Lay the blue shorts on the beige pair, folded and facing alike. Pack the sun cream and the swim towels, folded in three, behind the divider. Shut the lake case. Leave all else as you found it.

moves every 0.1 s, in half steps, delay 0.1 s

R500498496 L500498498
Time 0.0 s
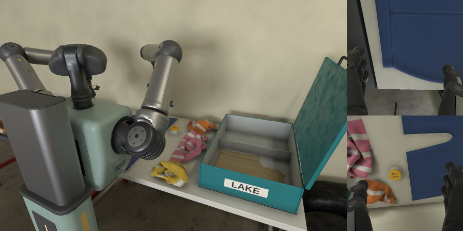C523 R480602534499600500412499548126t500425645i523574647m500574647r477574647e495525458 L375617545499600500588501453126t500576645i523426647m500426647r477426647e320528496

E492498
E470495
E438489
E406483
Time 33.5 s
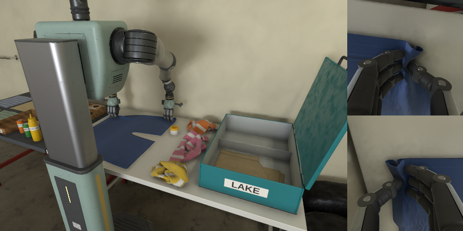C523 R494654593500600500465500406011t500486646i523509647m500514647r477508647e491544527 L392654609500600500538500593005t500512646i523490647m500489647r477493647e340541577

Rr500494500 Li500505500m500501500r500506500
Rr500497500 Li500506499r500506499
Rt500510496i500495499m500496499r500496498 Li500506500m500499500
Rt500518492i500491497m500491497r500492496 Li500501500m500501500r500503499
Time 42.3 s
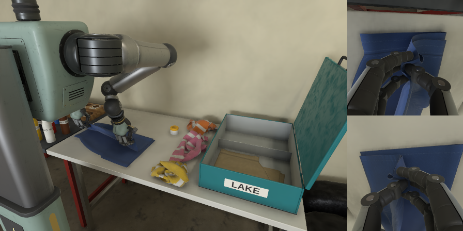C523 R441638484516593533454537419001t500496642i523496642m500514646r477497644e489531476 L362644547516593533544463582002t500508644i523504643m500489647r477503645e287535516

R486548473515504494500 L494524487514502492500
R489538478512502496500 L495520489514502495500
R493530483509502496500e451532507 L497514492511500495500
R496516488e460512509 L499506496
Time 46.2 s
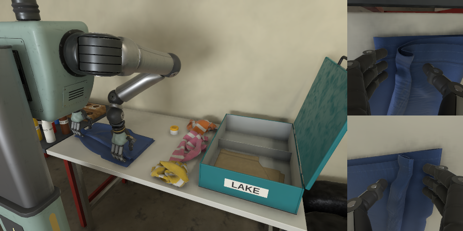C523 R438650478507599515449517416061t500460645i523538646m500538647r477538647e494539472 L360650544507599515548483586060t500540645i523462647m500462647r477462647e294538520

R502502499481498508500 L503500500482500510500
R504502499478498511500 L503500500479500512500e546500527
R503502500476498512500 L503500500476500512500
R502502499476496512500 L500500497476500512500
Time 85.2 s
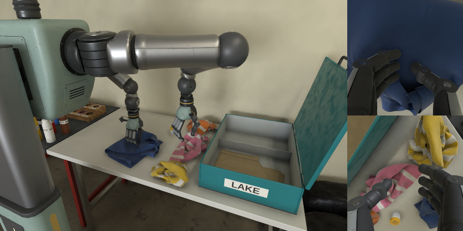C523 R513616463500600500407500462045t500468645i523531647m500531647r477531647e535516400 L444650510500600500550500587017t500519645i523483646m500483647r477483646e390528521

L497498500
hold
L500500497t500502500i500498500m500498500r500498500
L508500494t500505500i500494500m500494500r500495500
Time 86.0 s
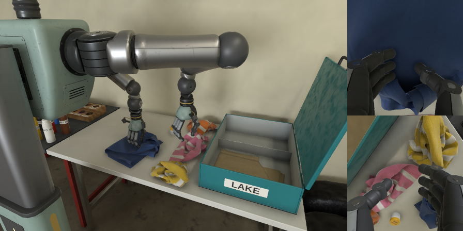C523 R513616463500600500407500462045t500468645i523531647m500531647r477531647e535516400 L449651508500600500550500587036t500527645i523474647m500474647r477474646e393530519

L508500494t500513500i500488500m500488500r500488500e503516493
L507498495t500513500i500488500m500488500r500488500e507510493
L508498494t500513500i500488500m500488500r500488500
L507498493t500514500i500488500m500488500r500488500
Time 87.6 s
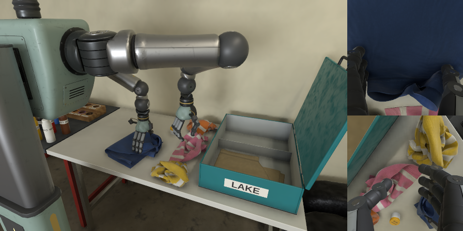C523 R512616463500600500407500462045t500468645i523531647m500531647r477531647e535516400 L458651504500600500550500587126t500575645i523426647m500426647r477425647e398537513

L508496494
L508496494t500499500
L508496494r500500499
L509494496499500498500m500500499
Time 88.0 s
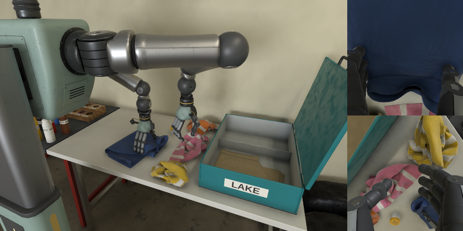C523 R513616463500600500407500462045t500468645i523531647m500531647r477531647e535516400 L461650503500600500550500587126t500576645i523426647m500426647r477425647e400537512

L509494496499500496500
L508494494499500496500
L508492494498500497500m500499500
L510492493498500497500r500500501
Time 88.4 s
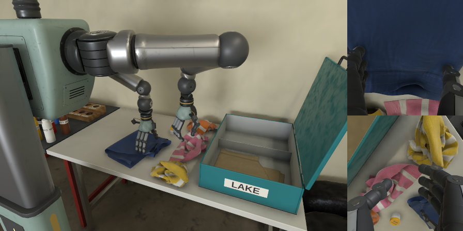C523 R512616463500600500407500462045t500468645i523531647m500531647r477531647e535516400 L463649502502600499550500587126t500575645i523426647m500427646r477425646e401537511

L510492493499500496500
L510492493498500494500
L511492495r500501500
L509494496498500497500
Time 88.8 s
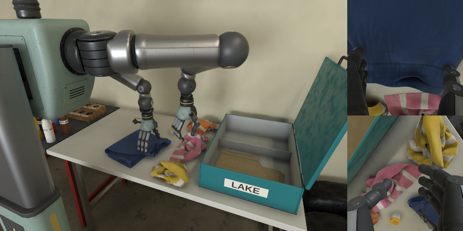C523 R513616463500600500407500462045t500468645i523531647m500531647r477531647e535516400 L466648501505600498550499587126t500575645i523426647m500426647r477425647e401537511

L508494494498500497500
L508496494498500497500
L511498492498500494500
L511500492
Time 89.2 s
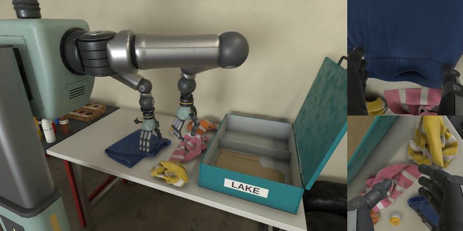C523 R513616463500600500407500462045t500468645i523531647m500531647r477531647e535516400 L469647499507600496550500587126t500575645i523426647m500426647r477426647e401537511

L508500494498500497500
L510500493498500497500
L510500493497500495500
L509498491
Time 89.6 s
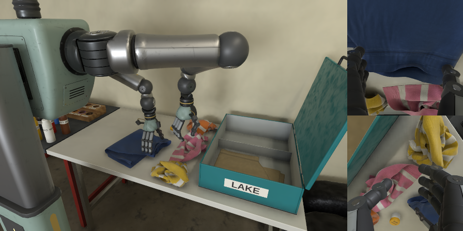C523 R513616463500600500407500462045t500468645i523531647m500531647r477531647e535516400 L472648498510599495550500587126t500575645i523426647m500426647r477426647e401538510

L508498494499500496500
L510500493498500494500
L510502493
L510502493498500497500
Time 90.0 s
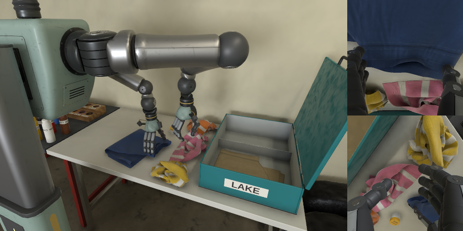C523 R513616463500600500407500462045t500468645i523531647m500531647r477531647e535516400 L475648497513599493550499587126t500575645i523426647m500426647r477426647e401538510

L510502493498500497500
L510502493498500494500
L510502493
L508502494498500497500
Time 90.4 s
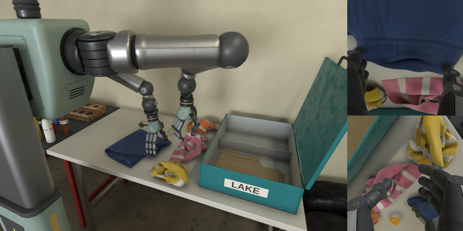C523 R513616463500600500407500462045t500468645i523531647m500531647r477531647e535516400 L478649496516598492550499587126t500575645i523426647m500426647r477426647e402540509

L509502491497500495500
L509502491
L507500493499500496500
L508500494499500496500
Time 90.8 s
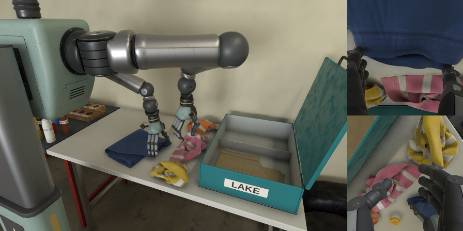C523 R512616463500600500407500462045t500468645i523531647m500531647r477531647e535516400 L480650494519598490550499587126t500575645i523426647m500426647r477426647e403541508

L507500495497500495500
L505500494497500495500
L504500495
L502500496500500497500
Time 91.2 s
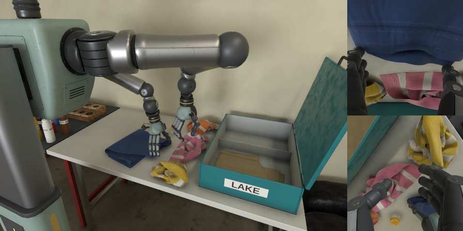C523 R512616463500600500407500462045t500468645i523531647m500531647r477531647e535516400 L482650493522597488550499587126t500575645i523426647m500426647r477426647e402542507

L500498497
hold
hold
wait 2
R489498498500502500500t500498500i500501500m500501500r500501500 L491484504503508500500t500499500i500502500m500502500r500502500
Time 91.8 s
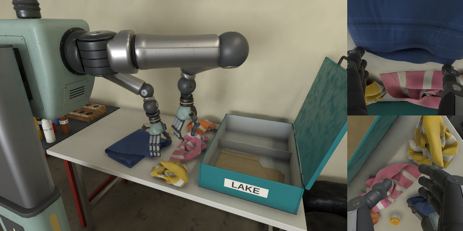C523 R513616463500600500407500462045t500468645i523531647m500531647r477531647e535516400 L483650493523597488550499587126t500575645i523426647m500426647r477426647e402542507

R479498498500506500500t500497500i500502500m500502500r500502500 L487466509505518504500t500495500i500506500m500505500r500505500
R472498498502508499500 L483454514508524504500t500492500i500509500m500508500r500508500
R468498496502508499500r500502500 L479448519510528503500t500490500i500510500m500510500r500510500
R464498498500508500500 L474450526511532505500t500491499i500510499m500511499r500510499
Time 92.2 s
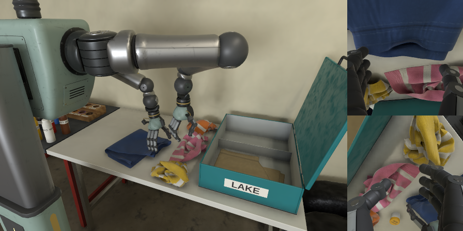C523 R508616462500600500406500467048t500466645i523532647m500532647r477532647e535516401 L480643495519598490562496578118t500569646i523434647m500433647r477433647e402537510

R460500502500510500500 L471456528509534506500t500492499i500510499m500511499r500511499
R445504509500514500500 L470468531507534503500t500493500i500510500m500510500r500511500
R431508517499518498500 L467478533506534501500t500494499i500510500m500510500r500511500
R424510524500520497500 L463488538504532499500t500493499i500511500m500511500r500511500
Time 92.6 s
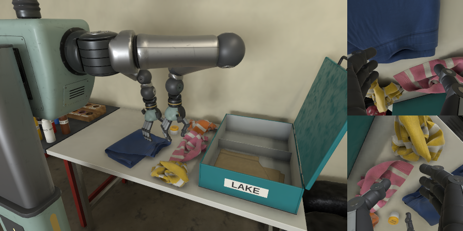C523 R498617464501600500403501476049t500466645i523532647m500532647r477533647e535517407 L474635502514599492580493560096t500560645i523446647m500446646r477446646e400526514

R422510525502520499500e484506582 L463492541504534499500t500492499i500512500m500512500r500511500e483474517
R424508524500520500500 L463494541504534499500t500491500i500512500m500512500r500511500e489472515
R426508523500520500500 L462494539506536501500t500491500i500512500m500512500r500512500e484476511
R426510523500520500500 L461494542506534501500t500490500i500505500m500505500r500505500
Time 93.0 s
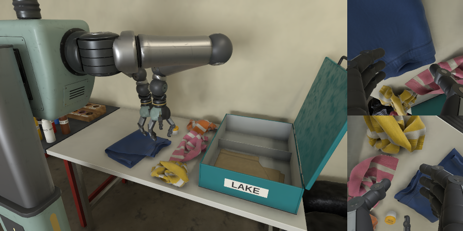C523 R482619469502600499400502491049t500466645i523533647m500532647r477533647e532518425 L467633511513599492593491537074t500552645i523460647m500460647r477459646e396520518

R424510524500522497500e458492593 L461494542504534499500t500490500i500505500m500505500r500505500e474490518
R424510524500522497500e451494593 L461496542504534499500t500490500i500503500m500503500r500503500e473500521
R425510526500520500500e452508578 L461496542504534499500t500490500i500503500
R423510522500520500500e449510573 L462496539504534499500t500495500i500503500m500503500r500503500e475494513
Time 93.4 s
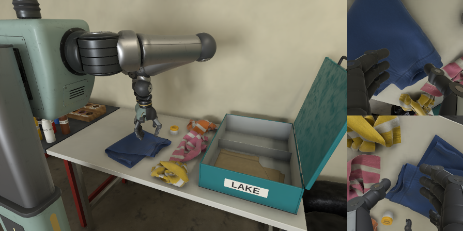C523 R466622475504600499400504507049t500466645i523533647m500532647r477533647e523518445 L459633520511599492599490511057t500541645i523466647m500466647r477465646e390517523

R426510523500520500500e439498577 L464494540507534500500t500487498i500508499m500508499r500509499e477498516
R427512525500520500500e437500571 L463496541507534500500t500498500i500501500m500501500r500501500e478498513
R430516525499520498500e439512563 L462498539504534499500t500499500i500499500e476498514
R431518527500520497500 L466504536504532499500e479506512
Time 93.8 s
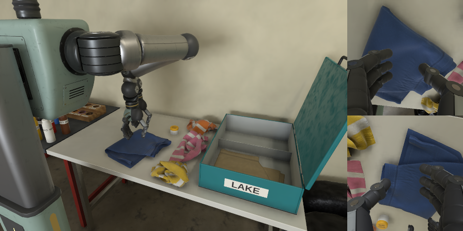C523 R451625481504600497403505522049t500466645i523533647m500532647r477533647e510519462 L451632530509599494598490484045t500533644i523470646m500470646r477470646e384516526

R431524527500520497500 L472514530504530499500i500498500m500498500e484520511
R430528529500520497500 L479518522503526500500e491524504
R430534532499520498500e422522545 L484522516503522500500e493524500
R431538534500520497500e418514543 L490524510502520499500e497528500
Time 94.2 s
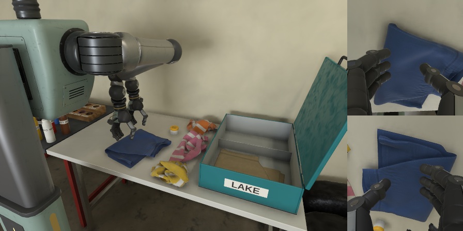C523 R436631487506600496407507537049t500466645i523533647m500532647r477533647e495525474 L445635536508599494592490463049t500534645i523467646m500467646r477468646e380518528

R435542533500518497500e421524534 L491528509502518499500e497534500
R440540533500518497500 L491528509503518498500e502528499
R446538531500518497500 L492528506502518499500e502526496
R454530525500514497500 L495522503502514499500e500528497
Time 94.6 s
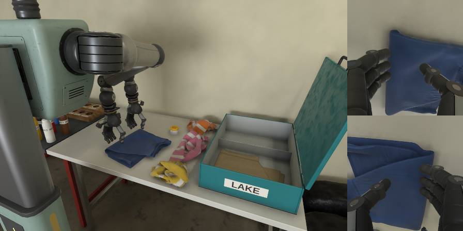C523 R422641496508600494414510550049t500466645i523533647m500532647r477533647e477530481 L443642539509599494586490450049t500534645i523467646m500467646r477468646e379524529

R468524517502510499500 L497516502502510499500e499528498
R482512510 L497508502e499516498
R496502501
R500498497500500500500
